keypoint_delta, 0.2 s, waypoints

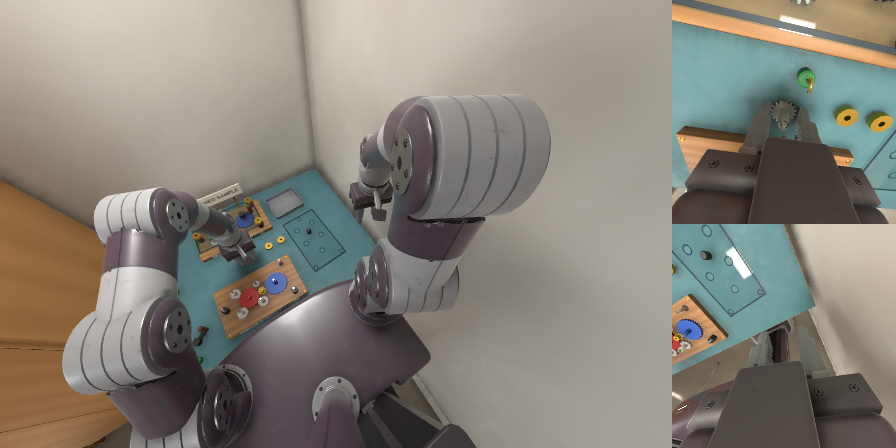R 85 521 349, 1 100 0, 97 -1 26, 36. L -315 741 315, 0 100 1, 85 0 53, 34. Base. Camera 766, 0 85 52, 100 0 0

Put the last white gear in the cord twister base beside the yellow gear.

R500500500500500500500500500 L500500500471500482528500519 B500500500
